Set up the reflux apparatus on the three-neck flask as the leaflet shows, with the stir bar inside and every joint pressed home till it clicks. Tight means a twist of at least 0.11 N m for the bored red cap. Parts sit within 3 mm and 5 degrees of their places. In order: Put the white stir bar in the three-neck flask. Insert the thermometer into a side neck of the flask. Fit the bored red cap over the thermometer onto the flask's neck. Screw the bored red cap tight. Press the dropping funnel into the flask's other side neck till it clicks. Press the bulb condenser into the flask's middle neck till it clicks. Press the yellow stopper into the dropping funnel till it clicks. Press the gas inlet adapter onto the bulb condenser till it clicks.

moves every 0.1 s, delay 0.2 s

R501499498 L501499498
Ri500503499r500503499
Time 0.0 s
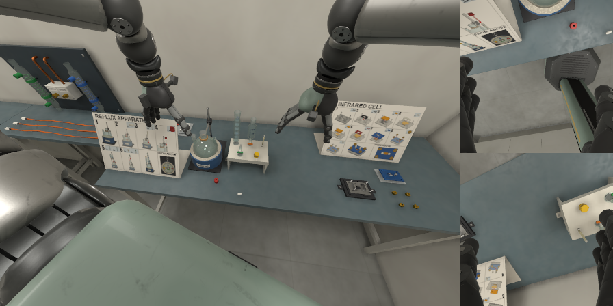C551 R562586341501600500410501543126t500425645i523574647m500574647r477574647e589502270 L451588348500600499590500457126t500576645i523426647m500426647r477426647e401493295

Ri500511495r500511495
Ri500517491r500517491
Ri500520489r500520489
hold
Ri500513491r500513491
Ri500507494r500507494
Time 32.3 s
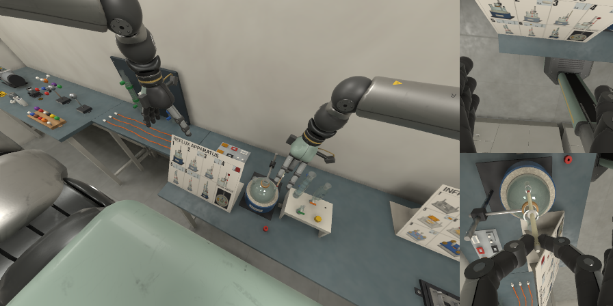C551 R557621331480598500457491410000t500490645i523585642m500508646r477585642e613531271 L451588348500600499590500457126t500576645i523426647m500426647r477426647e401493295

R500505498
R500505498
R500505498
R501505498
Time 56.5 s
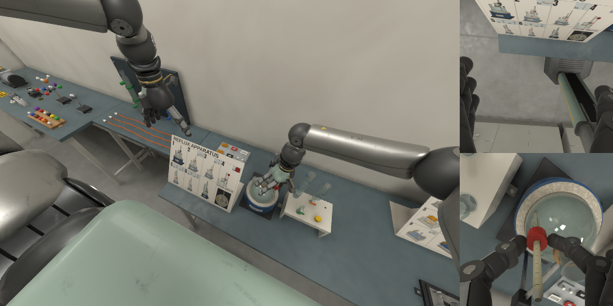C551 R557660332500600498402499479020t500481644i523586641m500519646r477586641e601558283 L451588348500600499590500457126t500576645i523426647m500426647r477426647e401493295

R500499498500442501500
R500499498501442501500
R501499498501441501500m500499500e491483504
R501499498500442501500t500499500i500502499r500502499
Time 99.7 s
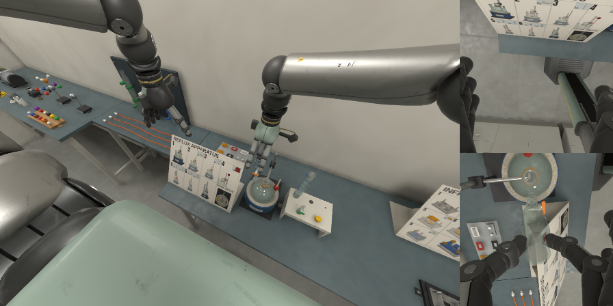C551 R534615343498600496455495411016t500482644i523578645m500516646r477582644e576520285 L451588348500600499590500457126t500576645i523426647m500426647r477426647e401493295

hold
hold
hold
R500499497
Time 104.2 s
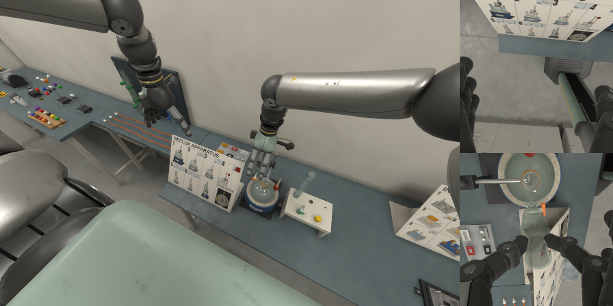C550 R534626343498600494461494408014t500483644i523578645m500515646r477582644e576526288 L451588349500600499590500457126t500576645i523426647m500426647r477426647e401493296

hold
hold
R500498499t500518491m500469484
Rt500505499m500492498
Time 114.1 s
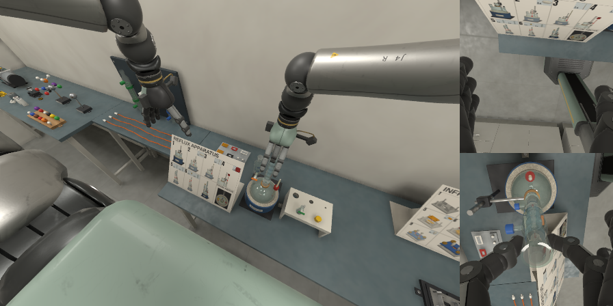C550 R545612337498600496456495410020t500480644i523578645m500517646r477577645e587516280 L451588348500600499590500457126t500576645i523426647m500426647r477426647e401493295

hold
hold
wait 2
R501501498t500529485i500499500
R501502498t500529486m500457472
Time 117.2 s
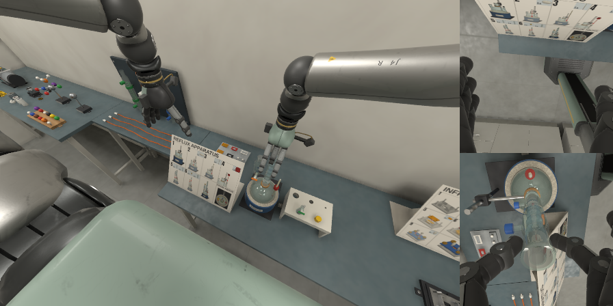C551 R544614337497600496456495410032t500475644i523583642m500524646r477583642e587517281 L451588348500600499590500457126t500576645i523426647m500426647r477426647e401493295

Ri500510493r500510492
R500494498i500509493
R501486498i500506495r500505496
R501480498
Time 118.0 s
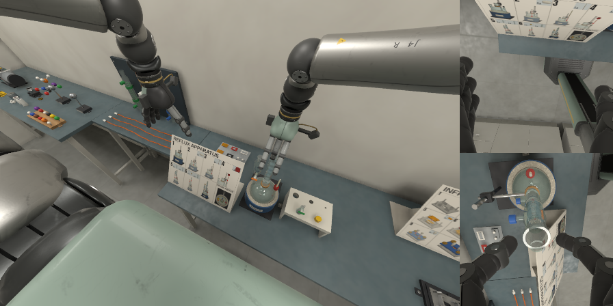C551 R544605337497600496456495410042t500470645i523602629m500529646r477602630e586513279 L451588348500600499590500457126t500576645i523426647m500426647r477426647e401493295

R530506481500502500500
R536517477500504500500
R537524476500506500500e532509486
R536529476500507499500
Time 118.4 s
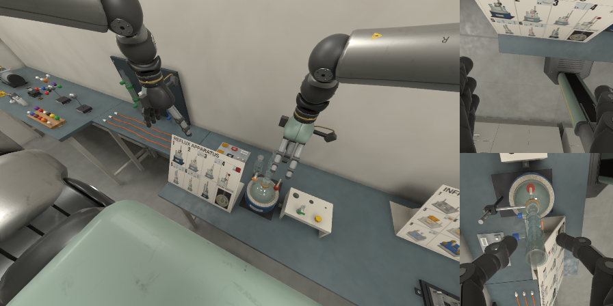C551 R554604331497600496454496411042t500470645i523602629m500529646r477600631e595511274 L452588348500600499590500457126t500576645i523426647m500426647r477426647e401493295

R534532476500507499500
R531534478500507500500
R531537478500507500500
R530537479500507500500
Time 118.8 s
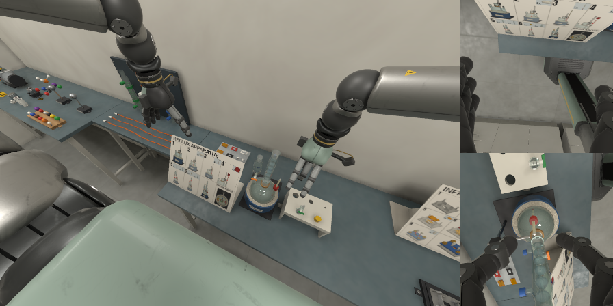C550 R569618322497600497445496417042t500470645i523602629m500529646r477601631e609516267 L451588348500600499590500457126t500576645i523426647m500426647r477426647e401493295

R529538479500507500500
R528539479500507499500e518521490
R527540480500507499500e515520491
R526541481500507500500e516526490
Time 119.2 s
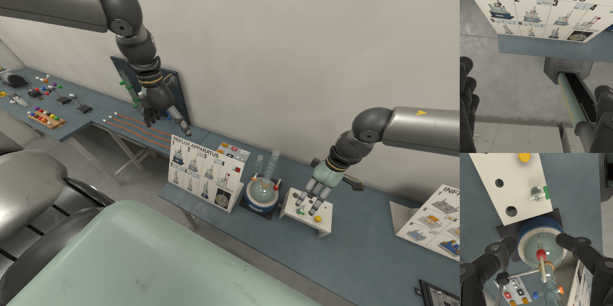C551 R582635313497600497436496423042t500470645i523602629m500529646r477601631e621527261 L451588348500600499590500457126t500576645i523426647m500426647r477426647e401493295

R525541482501507500500e519534486
R524543483501506499500e517536487
R523545483500505499500e513539489
R518542487500504500500e511540489
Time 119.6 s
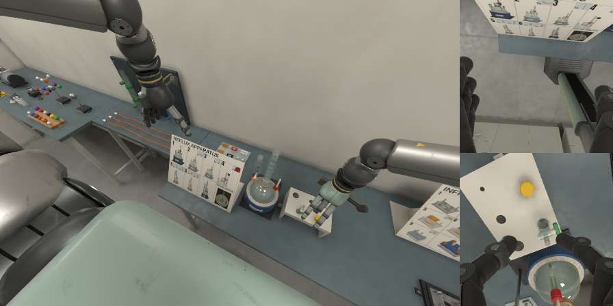C550 R594653306497600497428496430042t500470645i523602629m500529646r477601631e628537256 L451588348500600499590500457126t500576645i523426647m500426647r477426647e401493295

R513539489e508539490 Le502499503
R508531493e502527496
R503524496
R500513500
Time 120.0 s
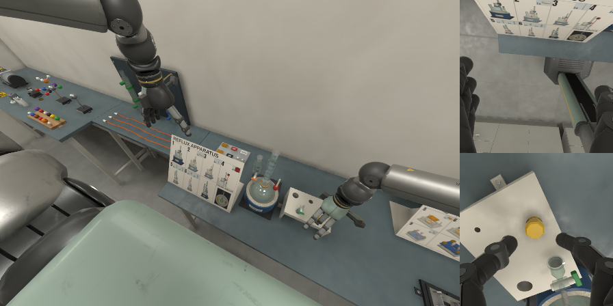C550 R601672301497600497425496434042t500470645i523602629m500529646r477601631e633555251 L451588348500600499590500457126t500576645i523426647m500426647r477426647e400493295

R499505499
hold
hold
hold
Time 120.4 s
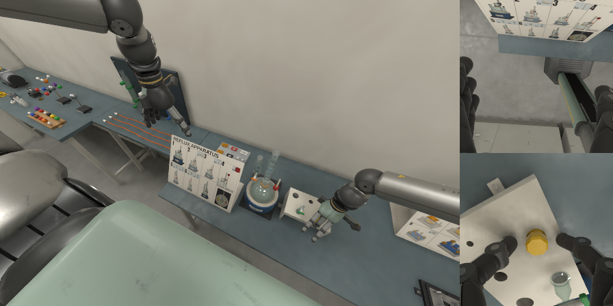C551 R601677300497600497425496433042t500470645i523602629m500529646r477601631e633560251 L451588348500600499590500457126t500576645i523426647m500426647r477426647e401494295

hold
hold
R499499501
hold
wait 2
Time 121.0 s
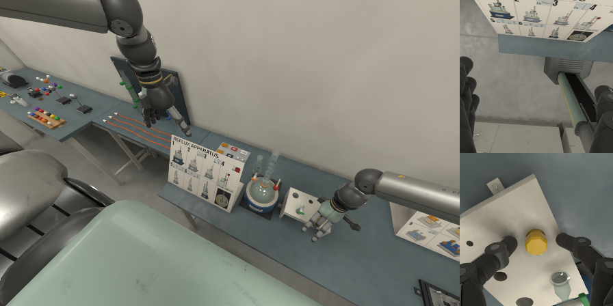C550 R601677301497600497425496433042t500470645i523602629m500529646r477601631e633560252 L451588348500600499590500457126t500576645i523426647m500426647r477426647e401494296

R499499498500501500500t500503500m500497500r500502498
R499499499t500505500m500496500
hold
Rt500505500m500496500
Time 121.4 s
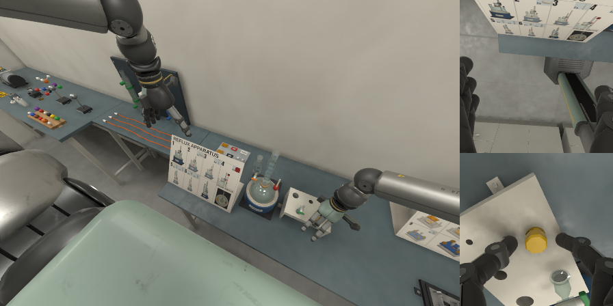C550 R601677301497600497425496434040t500470645i523602629m500528646r477600631e632560252 L451588348500600499590500457126t500576645i523426647m500426647r477426647e401494296

Rt500504500m500496500
Rt500504500
Rt500504500m500496500
Rt500504500m500496500
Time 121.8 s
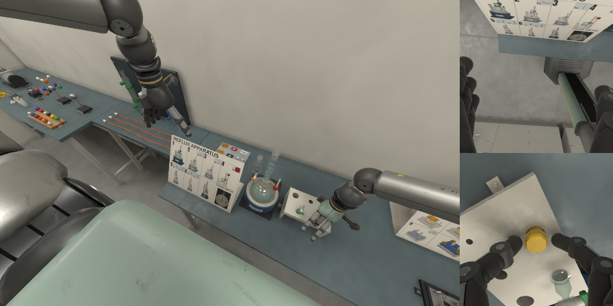C550 R601677301497600497425496434030t500476645i523602629m500524646r477600632e632560252 L451588348500600499590500457126t500576645i523426647m500426647r477426647e401494296

Rt500504500
Rt500504500m500496500
Rt500504500m500496500
R500498499t500501500m500500501
R500490498t500509497i500498502m500486495r500501499
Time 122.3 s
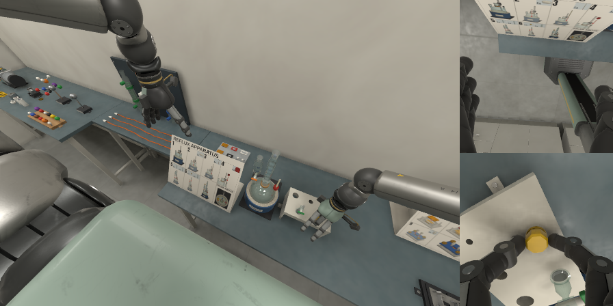C550 R601677301497600497425496434022t500480645i523602629m500520646r477600632e632560252 L451588348500600499590500457126t500576645i523426647m500426647r477426647e401494296

R499481498t500519492i500496504m500471486r500498501
R498471499t500526487i500494505m500462478r500495504
R495464499i500494505r500494505
R485459500t500526487i500494505m500463479r500495504
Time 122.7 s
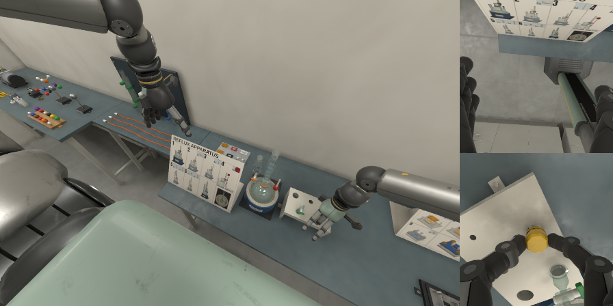C551 R601673301497600497425496434019t500481645i523601630m500518646r477599633e633558251 L451588348500600499590500457126t500576645i523426647m500426647r477426647e400493295

R474456500i500494505r500497502
R467457501i500493505r500497502e492478511
R463458502i500493505e489476515
R462461504r500498501e486478518
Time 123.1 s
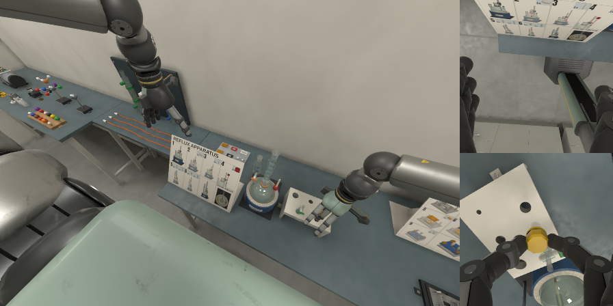C550 R594656301497600498425497434017t500483644i523595636m500517646r477591638e634549250 L451588348500600499590500457126t500576645i523426647m500426647r477426647e400494296

R461461506500500501500i500495503r500497502e482478520
R460461507i500497502e477469521
R461462508r500497502e474468521
R461462510i500498501r500499501e473472520
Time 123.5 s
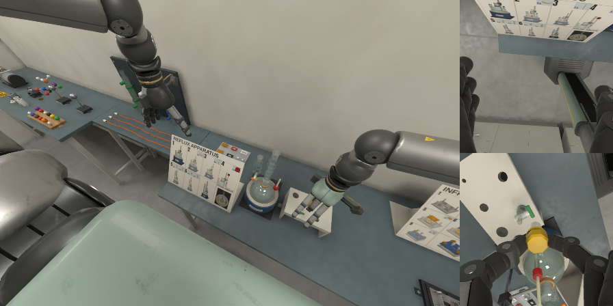C550 R578638303497600498425497434017t500483644i523588641m500517646r477588640e628538257 L451588348500600499590500457126t500576645i523426647m500426647r477426647e401493295

R462462512i500499500e468468519
R463462515e467468517
R465463517i500499500r500502499e468476516
R467464519i500497502e467479514
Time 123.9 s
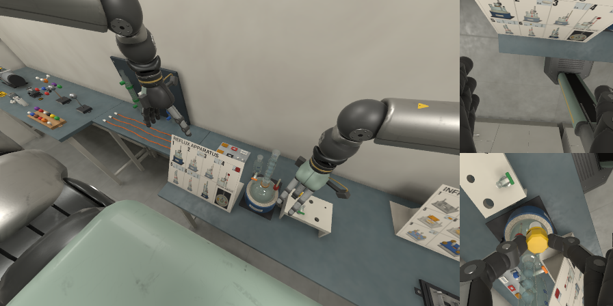C550 R561621308497600498425496434017t500483644i523585642m500517646r477587641e616524265 L451588348500600499590500457126t500576645i523426647m500426647r477426647e401493295

R469464522i500496502e462473511
R470464526e459474510
R473466530e459481511
R477472535
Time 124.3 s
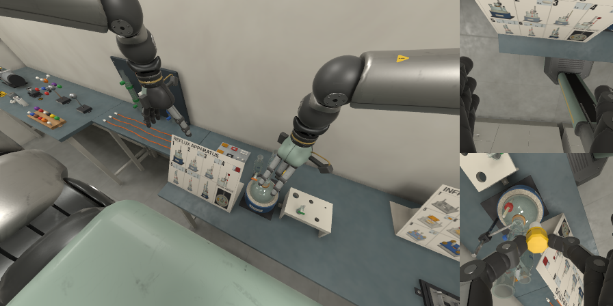C551 R545605317497600497425496434017t500483644i523583643m500517646r477588641e601512271 L451588348500600499590500457126t500576645i523426647m500426647r477426647e401493295

R482479537i500498501e457492513
R489492534e462499513
R495507528e473508513
R500521518
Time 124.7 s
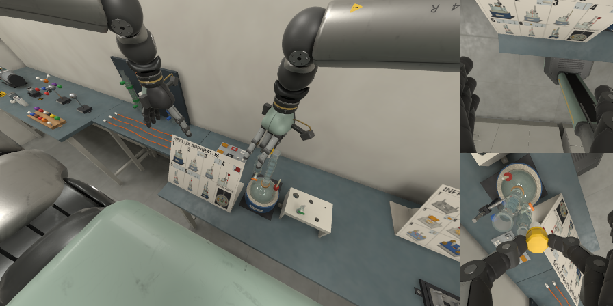C550 R535593333497600497425496434017t500483644i523581644m500517646r477588641e583505276 L451588348500600499590500457126t500576645i523426647m500426647r477426647e401493295

R502529510
R502528503
R501521499
R500509498
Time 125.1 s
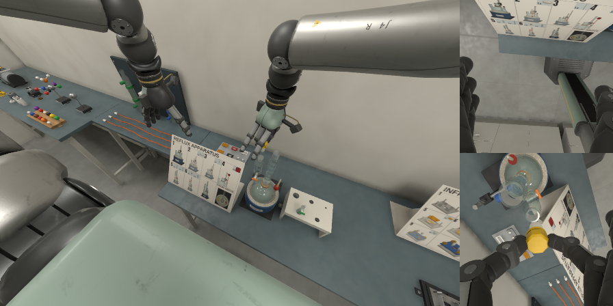C551 R534601342497600497425496434017t500483644i523579645m500517646r477588641e576510281 L452588348500600499590500457126t500576645i523426647m500426647r477426647e402493295

R500502498
R500499498
hold
hold
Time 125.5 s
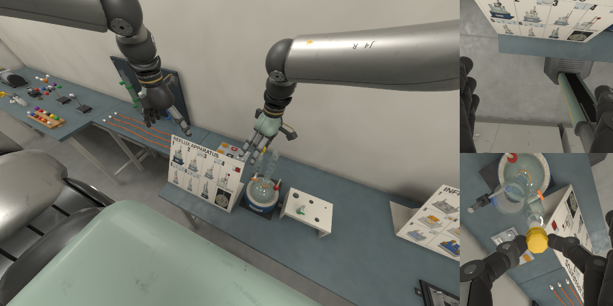C551 R533606343497600498425496434017t500483644i523579645m500517646r477588641e576514282 L451588348500600499590500457126t500576645i523426647m500426647r477426647e401493295

hold
hold
hold
R501499497
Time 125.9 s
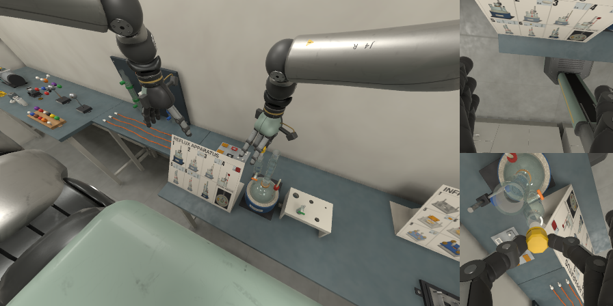C551 R533606343497600498425496434017t500483644i523579645m500517646r477588641e576514282 L451588348500600499590500457126t500576645i523426647m500426647r477426647e401493295

hold
hold
R501499498
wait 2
R501501498500501500500
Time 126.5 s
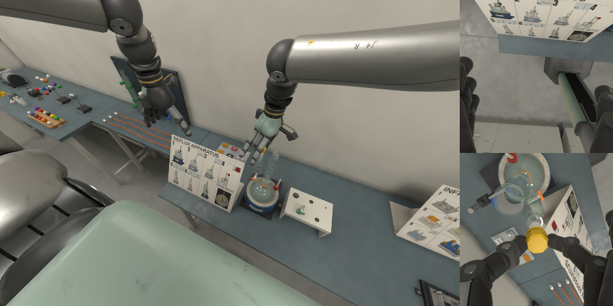C551 R534606342497600498425496434017t500483644i523579645m500517646r477588641e577514282 L451588348500600499590500457126t500576645i523426647m500426647r477426647e401493295

R501504498499502499500
R501505498499502499500
R501505498
R501505498
R501505498
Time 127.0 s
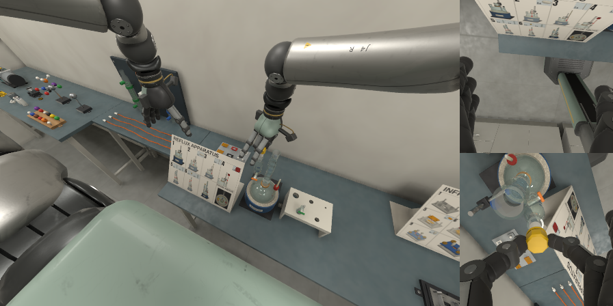C551 R534608342498600497423496436017t500483644i523579645m500517646r477588641e576515283 L451588348500600499590500457126t500576645i523426647m500426647r477426647e401493295

R501504498
R500504498
R500505498
R501505498
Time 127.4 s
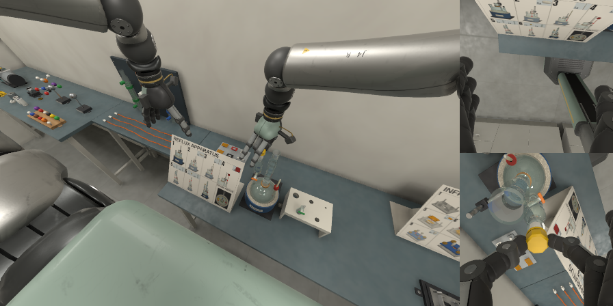C551 R534610342498600497423496436017t500483644i523579645m500517646r477588641e576516284 L451588348500600499590500457126t500576645i523426647m500426647r477426647e401493295

R501504498
R501504498
R500504498
R500504498
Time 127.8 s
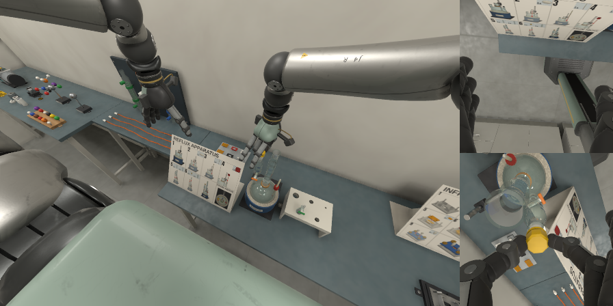C551 R534613342498600497423496436017t500483644i523579645m500517646r477588641e577517284 L451588348500600499590500457126t500576645i523426647m500426647r477426647e401493295

R501504498
R501504498
R501505498
R501505498
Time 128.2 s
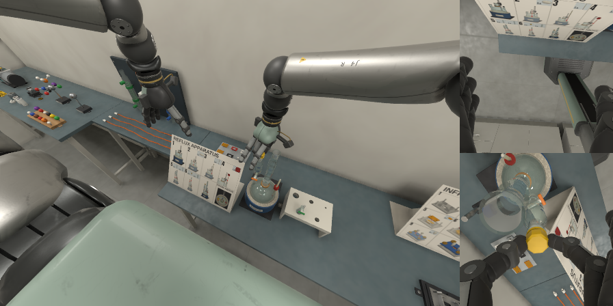C551 R534615342498600497423496436017t500483644i523579645m500517646r477588641e577519285 L451588348500600499590500457126t500576645i523426647m500426647r477426647e401493295

R501499498
hold
hold
hold
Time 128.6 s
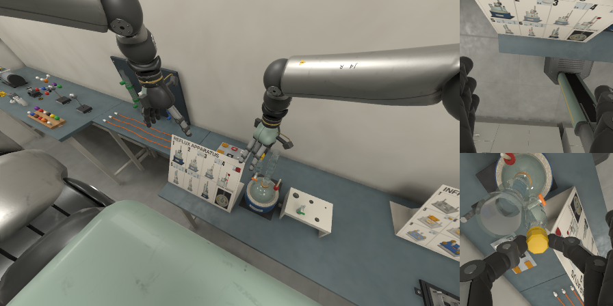C550 R534616343498600497423496436017t500483644i523579645m500518646r477588641e577519285 L451588348500600499590500457126t500576645i523426647m500426647r477426647e401493295

hold
hold
Rt500526487m500460476
R500501498t500527486m500458474
R500503498m500458473
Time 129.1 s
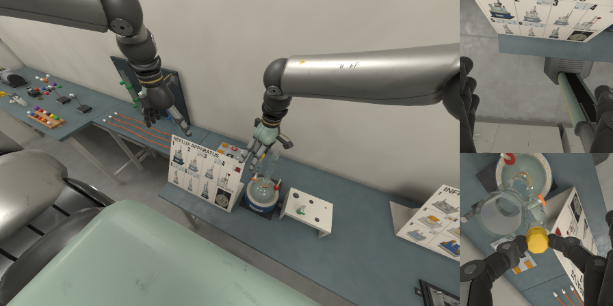C551 R534616342498600497423496436017t500483644i523579645m500518646r477588641e577519285 L451588348500600499590500457126t500576645i523426647m500426647r477426647e401493295

R501505498t500528485
R501506498
R501508498
R501510498
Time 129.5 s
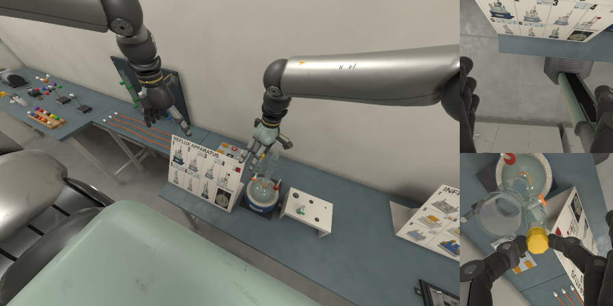C550 R534616343498600497423496436017t500483644i523579645m500518645r477588641e577520285 L451588348500600499590500457126t500576645i523426647m500426647r477426647e401493296

R501511497
R501499498m500458475
hold
hold
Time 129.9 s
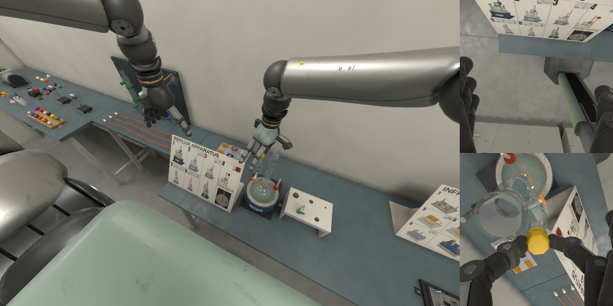C550 R534617343498600497423496436017t500483643i523579645m500518645r477588641e577520286 L452588349500600499590500457126t500576645i523426647m500426647r477426647e402493296

hold
hold
hold
Rt500516493m500474489
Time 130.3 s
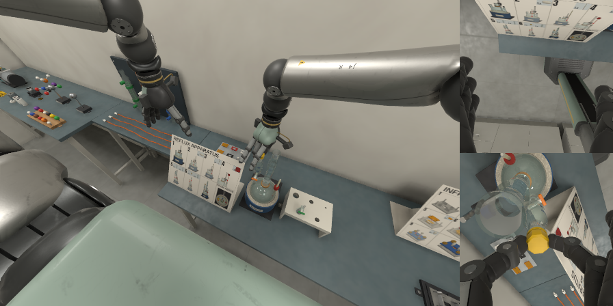C551 R534616343498600497423496436017t500483644i523579645m500518645r477588641e577520285 L452588348500600499590500457126t500576645i523426647m500426647r477426647e401493295

Rt500502500m500497500r500501500
R500500497t500499500m500500501
Rm500501500
Rt500500499
Rt500500499m500500499r500499501
Rt500496499m500503499r500500501
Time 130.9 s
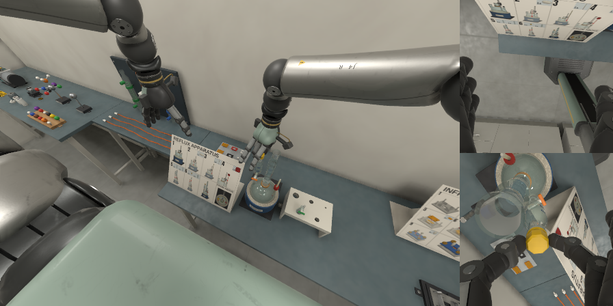C551 R534616343498600497423496436021t500481644i523579645m500520646r477588641e577520285 L451588348500600499590500457126t500576645i523426647m500426647r477426647e401493295

Rt500496500m500504500r500499501
R501500498t500496500
Rt500497500i500506497m500501500r500503498
R501495499t500497501i500513492m500501500r500509493
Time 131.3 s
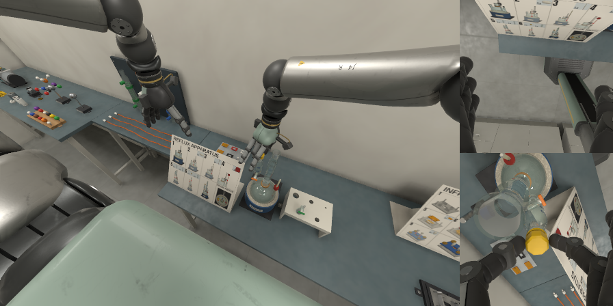C551 R534617342498600497423496436026t500479643i523579645m500522645r477588641e577520285 L451588348500600499590500457126t500576645i523426647m500426647r477426647e401493295

R500487499t500497501i500514492r500508494
R502478500i500513491m500501501
R506469502t500498501i500512491m500501501r500511491
R513466504500499500500i500509492
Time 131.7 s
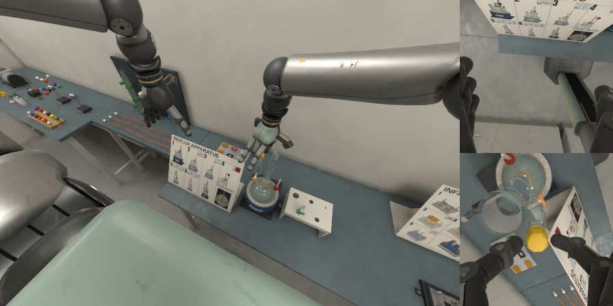C551 R534615342498600497423496436030t500476644i523586641m500523646r477591639e577519285 L451588348500600499590500457126t500576645i523426647m500426647r477426647e401493295

R522469505500497501500i500507494
R532476500500495501500r500507494
R539486492500494501500r500504496
R542496483499493500500
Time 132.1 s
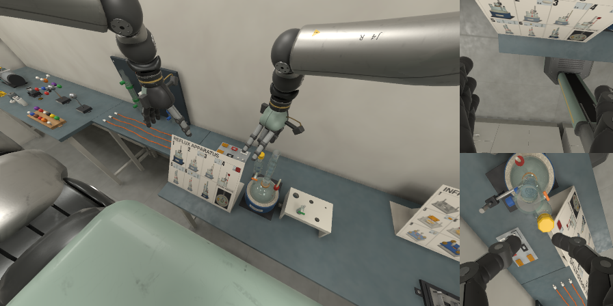C551 R539601345497600497425496434033t500474645i523600631m500525647r477599633e577512281 L451588348500600499590500457126t500576645i523426647m500426647r477426647e402493295

R541507475499493500500e533495483
R539515470500493501500e537498481
R535521468500493501500
R531526468499493500500
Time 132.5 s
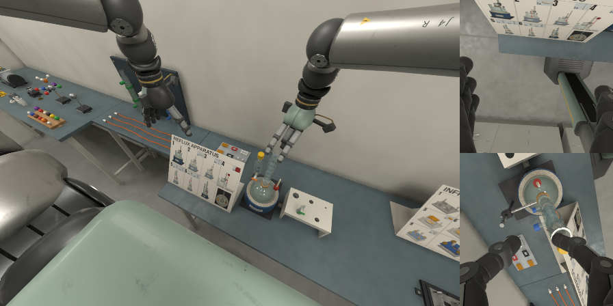C551 R556599339497600496432495427033t500474645i523602629m500525647r477602629e590508274 L451588348500600499590500457126t500576645i523426647m500426647r477426647e401493295

R528531469499493500500
R525534471500493501500
R522537473500493501500
R519540475499493500500
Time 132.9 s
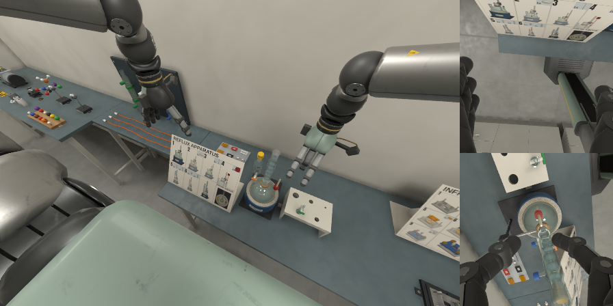C550 R570611326497600495440494420033t500474645i523602629m500525647r477602629e605511267 L451588348500600499590500457126t500576645i523426647m500426647r477426647e401493295

R516542477499494500500i500501500
R513544480500494501500e518531500
R511546484500495501500e518538501
R509548487500496500500e513542504
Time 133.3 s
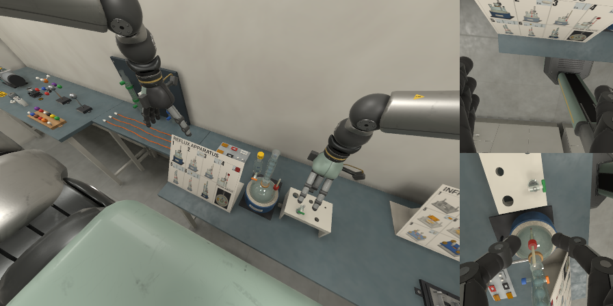C550 R579629315496600493449492414033t500474645i523602629m500525647r477602629e615519263 L451588348500600499590500457126t500576645i523426647m500426647r477426647e401493295

R506548490500497500500
R503544494500498500500
R501537496
R500529498e501528504
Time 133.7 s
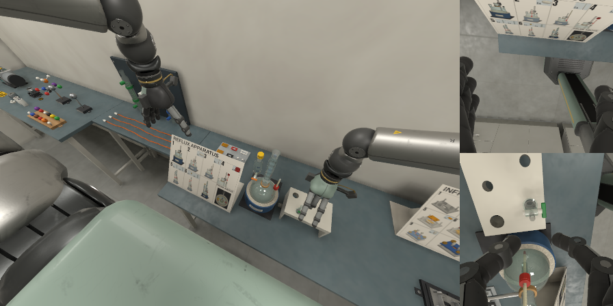C550 R582650310496600492455491411033t500474645i523603629m500525647r477603629e621536265 L451588348500600499590500457126t500576645i523426647m500426647r477426647e401493295

R501522498e503524501
R501514498e501515501
R501505499
R500501498
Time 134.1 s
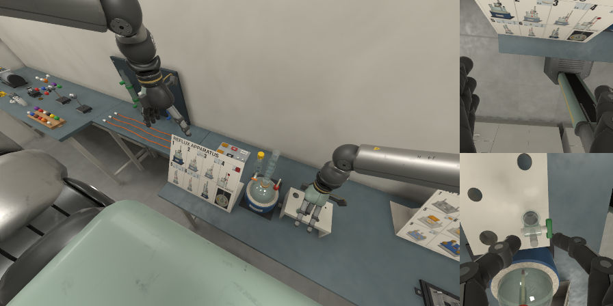C551 R583663309496600492456491411033t500474645i523603629m500525647r477603629e622547266 L451588348500600499590500457126t500576645i523426647m500426647r477426647e401493295

hold
R500499499
hold
hold
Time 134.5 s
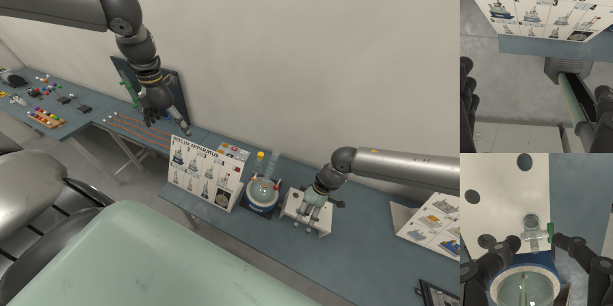C550 R583665309496600492456491411033t500474645i523603629m500525647r477603629e621549267 L451588348500600499590500457126t500576645i523426647m500426647r477426647e401493295

R500499500
hold
hold
hold
R500499499501499500500t500503500m500497500
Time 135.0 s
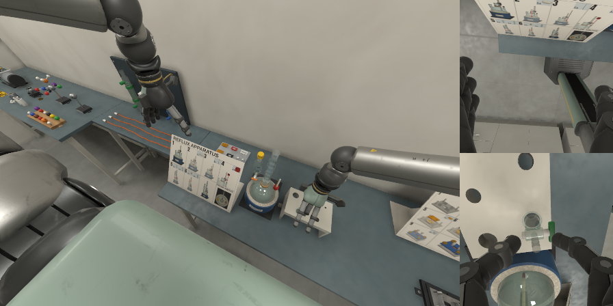C551 R583665310496600492455491411033t500474645i523603629m500525647r477603629e621549267 L451588348500600499590500457126t500576645i523426647m500426647r477426647e401493295

R501499499501498499500t500505500m500495500
Rm500495500
Rt500505500m500495500
Rt500505500m500495500
Rt500505500m500495500
